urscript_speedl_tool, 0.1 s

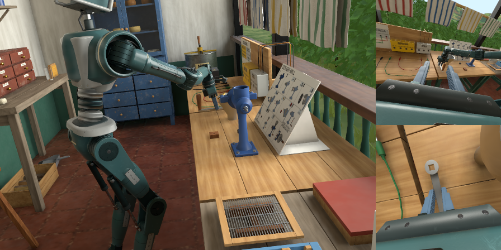R 97 524 1760, 22 98 2, 3 2 -100, 17. L -340 206 1970, 95 15 -28, -28 0 -96, 43. Base. Camera 560, -4 33 94, 99 11 0

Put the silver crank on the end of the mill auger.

speedl(in_tool([-0.010, -0.017, -0.066, 0.00, 0.00, 0.00]), a=5) # right
rq_move(235) # right
speedl(in_tool([0.000, 0.000, 0.000, 0.00, 0.00, 0.00]), a=5) # left
rq_move(155) # left
set_base([0.000, 0.000, 0.00])
